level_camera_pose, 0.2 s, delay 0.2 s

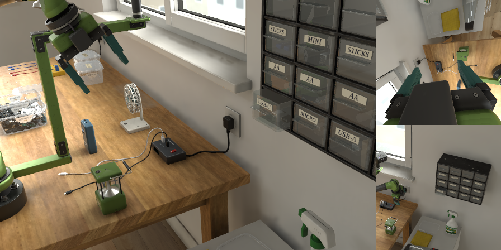R -199 269 852, 40 89 21, -79 45 -41, 94. Camera 377, -3 43 90, 100 6 0
R450567463540589521421545459094

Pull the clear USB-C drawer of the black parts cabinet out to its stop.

R467574452563571533437571468094
